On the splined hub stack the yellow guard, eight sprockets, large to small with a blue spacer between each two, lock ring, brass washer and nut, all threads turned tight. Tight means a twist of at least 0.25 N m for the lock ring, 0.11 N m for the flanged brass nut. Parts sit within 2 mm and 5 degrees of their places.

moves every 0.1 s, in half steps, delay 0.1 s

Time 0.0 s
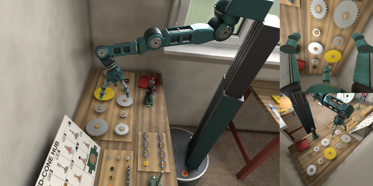C541 R483671451500600500406500535148t500416653i573542653m427542653e529594468

hold
R497500499499498503500
R490502497496494506500
R483502496493488509500
R478506493492482512500
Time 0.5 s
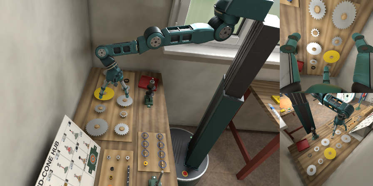C541 R481671451496600497405497531148t500416653i573542653m427542653e529594468

R470504490489478517500
R467504487486474520500
R465500488485470523500e504524505
R468500489487470522500e506526504
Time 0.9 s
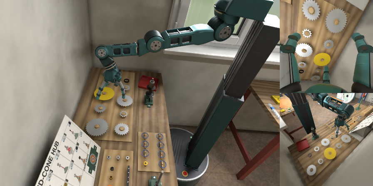C541 R474671448484598486402486514148t500416653i573542653m427542653e530598468

R470500488489470521500
R470498488490468523500
R474496489490468523500
R479496489489468521500
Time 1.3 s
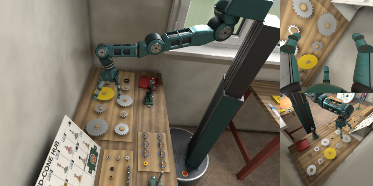C541 R468671445473593474405471494148t500416653i573542653m427542653e531604469

R480494488491466521500
R481494490493466522500
R483494489493466522500
R486494491495466519500
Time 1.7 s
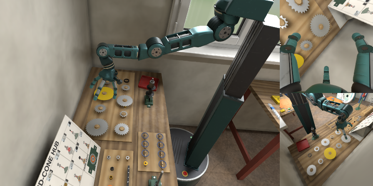C541 R464670443468586461414456474148t500416653i573542653m427542653e532608470

R490492491496466519500
R493492492497466520500
R495492493497466520500
R497492497498466518500
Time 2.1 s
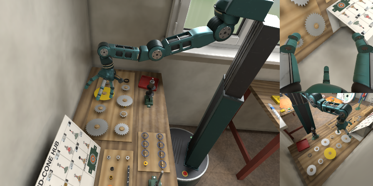C541 R462668441467581451430444455148t500416653i573542653m427542653e534612470

R499492498498464518500
R501494497501464519500
R504496499503464518500
R506494500503464518500
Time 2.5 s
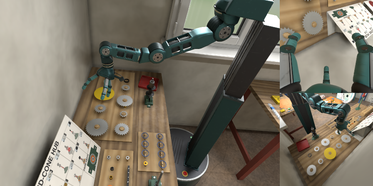C541 R462666440471577443451437440148t500416653i573542653m427542653e536616471

R508494503504464516500
R508494505504466516500
R511496506506466517500
R512498508506464517500
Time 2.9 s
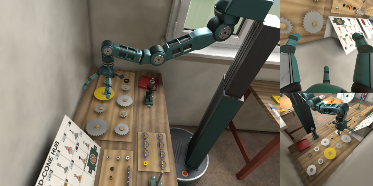C541 R464665441477576439476435428148t500416653i573542653m427542653e538620472

R513498510508464516500
R514498514509464513500
R517500515511464513500
R517500515512464515500
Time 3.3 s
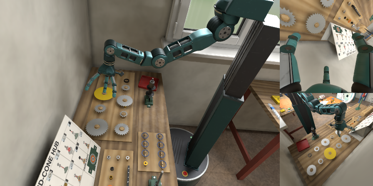C541 R468665443485578439503439421148t500416653i573542653m427542653e540624472

R516500520512466515500
R517500521513466512500
R518500523515466511500
R518502523515464511500
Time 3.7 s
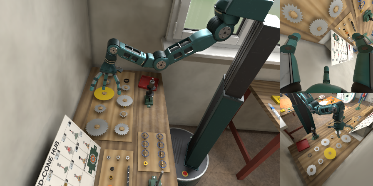C541 R471665448493582444528448420148t500416653i573542653m427542653e543628473

R517502528518466512500
R518500530518466512500
R519500531519466510500
R519500533521468509500
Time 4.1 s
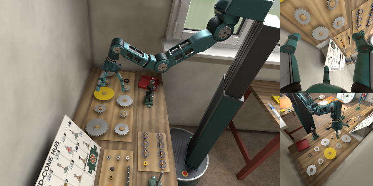C541 R475665453497588452549459423148t500416653i573542653m427542653e546631474

R518500536523468508500
R518498536523468508500
R517498538523468508500
R516496541524470508500
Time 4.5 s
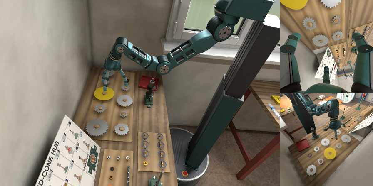C541 R478665461501594466568475432148t500416653i573542653m427542653e549635474

R517496543526470507500
R517492543526470507500
R517492543526472505500
R513492540523476504500
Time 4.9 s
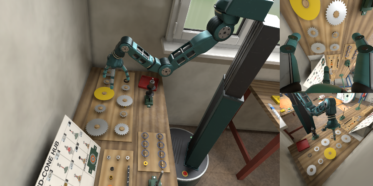C541 R482664470501599485583490445148t500416653i573542653m427542653e552638475

R510494532520482503500
R509494524516486502500
R506494517511490502500
R504496511
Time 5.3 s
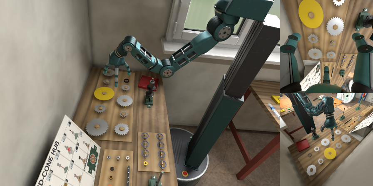C541 R484663477500600499590500456148t500416653i573542653m427542653e555641476

R502500506502498499500
hold
hold
hold
hold
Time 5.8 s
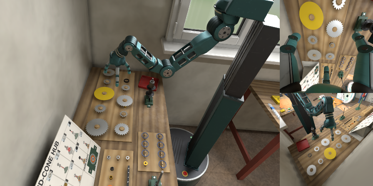C541 R484663478500600500590500457148t500416653i573542653m427542653e555641476

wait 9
B502500500
B511500500
B526500500
B540500500
R489506504 B545500500
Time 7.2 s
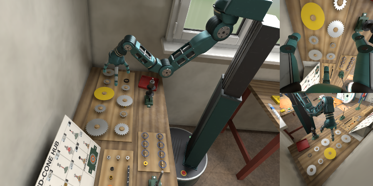C541 R481662479500600500590500457148t500416653i573542653m427542653e551641477

B540500500
B525500500
hold
hold
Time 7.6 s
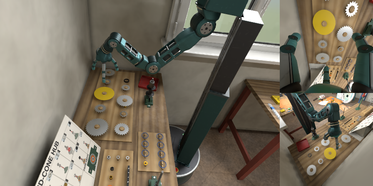C541 R463664486501600499590498457148t500416653i573542653m427542653e536641483

hold
hold
hold
hold
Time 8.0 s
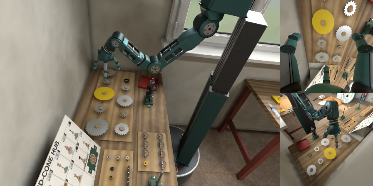C541 R466662485500600500590500457148t500416653i573542653m427542653e536641483

hold
hold
hold
hold
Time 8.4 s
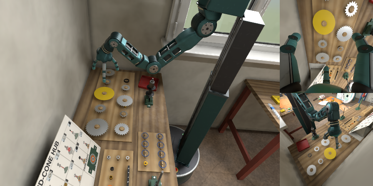C541 R465663485500600500590500457148t500416653i573542653m427542653e536641483

R496516506500502500500t500502500i498499500m502499500
R494530511500504500500t500506502i493496503m507496503
R496548517500506500500t500502500i499499500m501499500
R495560519500508500500t500507502i491495503m509495503
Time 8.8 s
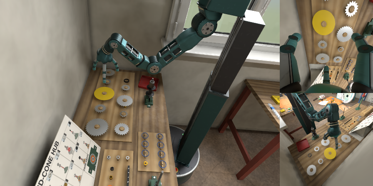C541 R465667487500600500589500455144t500419653i569540654m431540654e538642484

R493580526500510500500t500498499i502501499m498501499
R490592530501512502500t500505501i494496502m506496502
R489598532501512502500t500496499i505503498m495503498
R489598532501512502500t500497499
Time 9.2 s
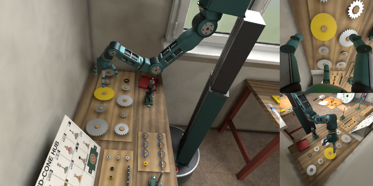C541 R463684492500600500586499448137t500422654i566538655m434538655e541645486

R490586530501512502500
R492576524501510502500
R493558520501508502500
R494542513
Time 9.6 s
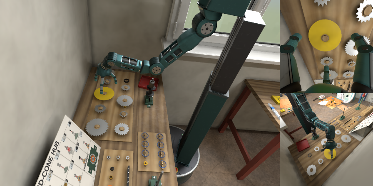C541 R461699497500600500582500443147t500418653i571541653m429541653e541646488

R497524508501504502500
R500512504
R501504502
hold
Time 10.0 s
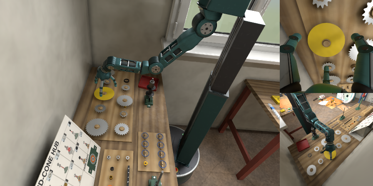C541 R461706499500600500580500440148t500418653i571541653m429541653e541645488

hold
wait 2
R499508498
R499520498
R497534499
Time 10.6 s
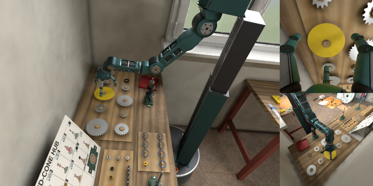C541 R461707499500600500580500440148t500418653i571541653m429541653e541645488

R497542499499498498500
R499540498
R502530499
R500516500
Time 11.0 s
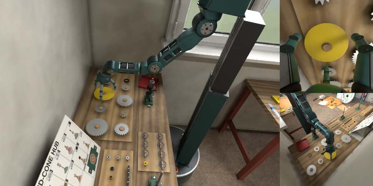C541 R460715499501600500581499441148t500418653i571541653m429541653e539643488

R500506500
R500502500
hold
hold
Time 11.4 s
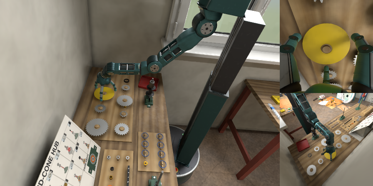C541 R460716499501600500581499441148t500418653i571541653m429541653e538643488

hold
Rt500506500i496498500m504498500
Rt500512500i491495500m509495500
Rt500512500i491495500m509495500
Rt500508499i491495499m509495499
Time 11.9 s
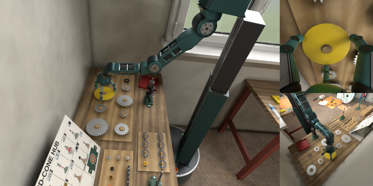C541 R460716499500600500581500441130t500428653i564537653m436537653e539643488

Rt500493500i491495500m509495500
Ri491495500m509495500
Rt500502501i494496501m506496501
Rt500515501i487492501m513492501
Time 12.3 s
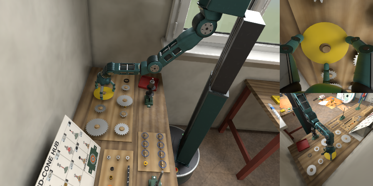C541 R460716499500600500581499441123t500423653i557533653m443533652e539643488

Rt500521502i480488501m520489501
Rt500515501
hold
R498500501
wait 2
R500492500
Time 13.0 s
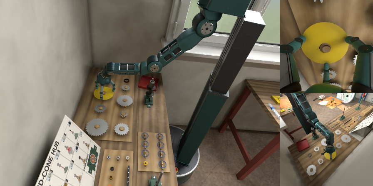C541 R460716499501600500581499441118t500430653i557533653m443533653e538643488

R500482500
R500466500
R500456500
R500456500
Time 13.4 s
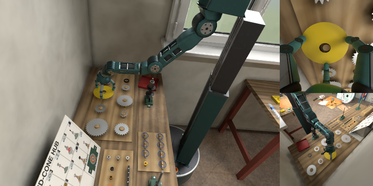C541 R460711499500600500581500441118t500430653i557533653m443533653e540644488

R500464500
R500478500
R500488500
hold
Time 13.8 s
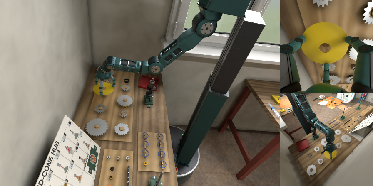C541 R460705499500600500581500441118t500430653i557533653m443533653e540645488

hold
hold
B497500502
B486500509
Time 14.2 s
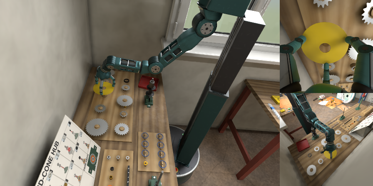C541 R460704499501600500581499441118t500430653i557533653m443533653e540645488

B471500519
R507496497 B457499529
R510492494 B446498536
B439498539
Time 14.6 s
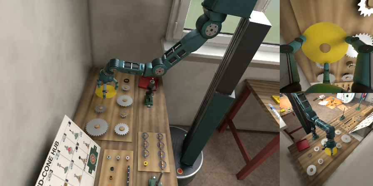C541 R471705486501600500584499446118t500430653i557533653m443533653e555645478

B437498539
B440498538
B448498534
B459499526
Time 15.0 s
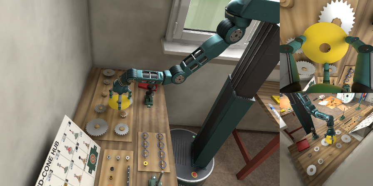C541 R496704462500600500590500455118t500430653i557533653m443533653e579645464

B473499517
R495504504
hold
hold
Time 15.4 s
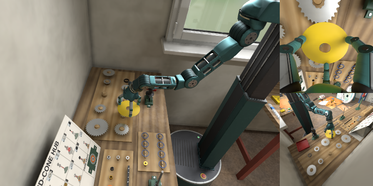C541 R507704454500600500591500459118t500430653i557533653m443533653e586645461

hold
hold
hold
hold
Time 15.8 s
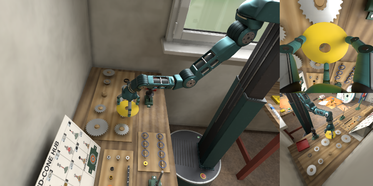C541 R505705455501600500591499459118t500430653i557533653m443533653e586645461

hold
hold
R501492504
R507480508500502500500
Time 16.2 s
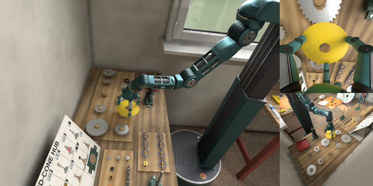C541 R506705455501600500591499459118t500430653i557533653m443533653e586645461

R515462516
R518446525500504500500
R524428534500506500500
R528416539500508500500
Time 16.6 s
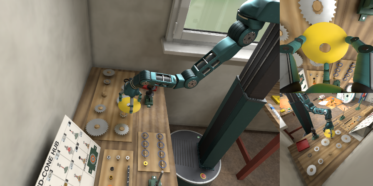C541 R509696458500600500590500457118t500430653i557533653m443533653e589647463

R536410544500510500500
R541412551499510498500
R545416556501512497500
R549424560501512497500
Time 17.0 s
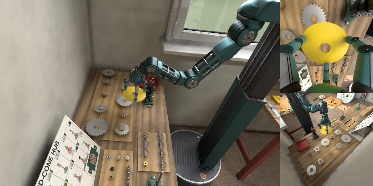C541 R516678468499600499587500451118t500430653i557533653m443533653e591649467

R558440566501516497500
R565456574501518497500
R571476578499520498500
R573492577499520498500
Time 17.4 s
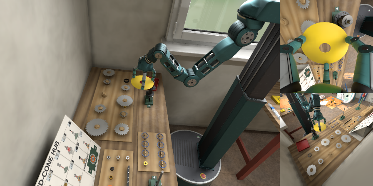C541 R528666482500600500581500442118t500430653i557533653m443533653e594651473

R564516565501518497500
R549532550502516499500
R528540528502510499500
R513540512
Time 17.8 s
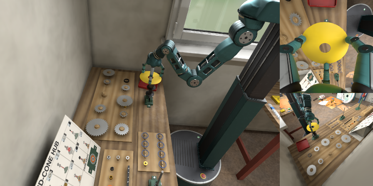C541 R540670494499600500573500432118t500430653i557533653m443533653e604656476

R503528503
R501516502
hold
hold
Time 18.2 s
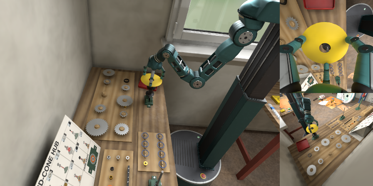C541 R541675495500600500573500432118t500430653i557533653m443533653e606657476

hold
hold
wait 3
R502502499496500501500
R506504500492502501500
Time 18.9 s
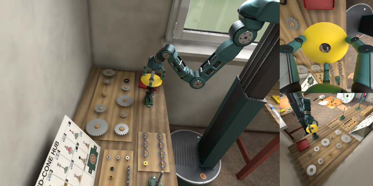C541 R541675495500600499573500432118t500430653i557533653m443533653e606657476

R511506500488502502500t500515501i480490500m520490500
R509506501488500502500
R504510500490500502500
R503510501492500501500
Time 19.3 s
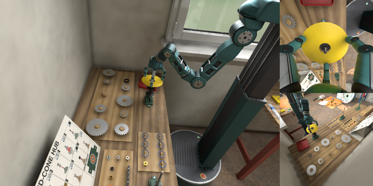C541 R543676495498600492573496431118t500430653i557533653m443533653e608657477

R501510502
R501506502
R501506502
R501504502
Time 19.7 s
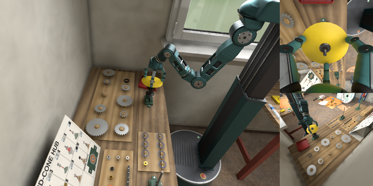C541 R543678495498599490573494431118t500430653i557533653m443533653e609658478

Ri480490500m520490500
R500500500i480490500m520490500
R499500498i480490500m520490500
R499502496i480490500m520490500
Ri480490500m520490500
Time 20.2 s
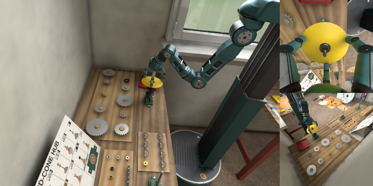C541 R543679495498599490573494431118t500430653i557533653m443533653e610658478

R499500496504500499500i480490500m520490500
R499500496508500499500i480490500m520490500
R499500496512500498500i480490500m520490500
R499502496512500498500i480490500m520490500
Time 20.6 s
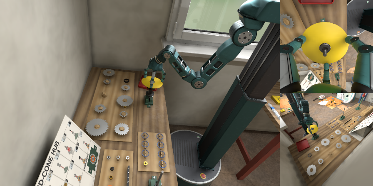C541 R543679494499600493572496431118t500430653i557533653m443533653e610658477

R499504496512500498500i480490500m520490500
R499506498i480490500m520490500
R500510500i480490500m520490500
R501512502i480490500m520490500
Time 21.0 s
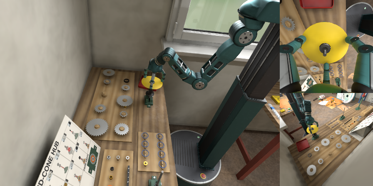C541 R543680494500600500572500431118t500430653i557533653m443533653e610658475

R500514500i480490500m520490500
R500512500i480490500m520490500
R500512500i480490500m520490500
R500512500i480490500m520490500
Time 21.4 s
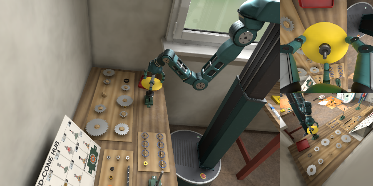C541 R543682494500600500572500431118t500430653i557533653m443533653e611659475

R500512500i480490500m520490500
R500512500i480490500m520490500
R500512500i480490500m520490500
R500512500i480490500m520490500
